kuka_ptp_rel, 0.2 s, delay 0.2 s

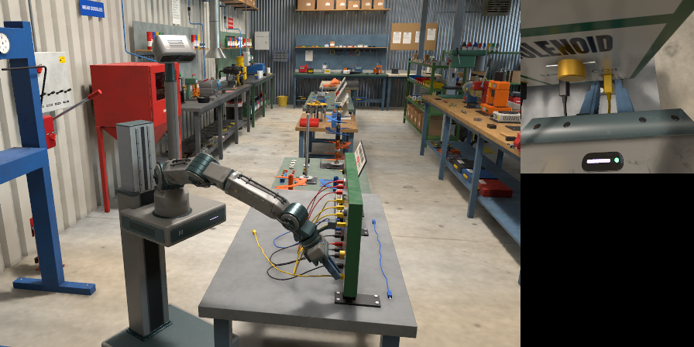R joints 28 69 45 57 -29 34 -27, 849 -42 90, 54 28 -79, 46 -89 0, 22. Torso joints 511. Base. Camera 1414 -1192 773, -58 77 -28, 80 60 0

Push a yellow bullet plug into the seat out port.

PTP_REL {A1 5.16, A2 -4.78, A3 4.42, A4 5.74, A5 1.18, A6 2.89, A7 -3.09}
SET_base({forward 0.0, left 0.0, turn_left -0.05})
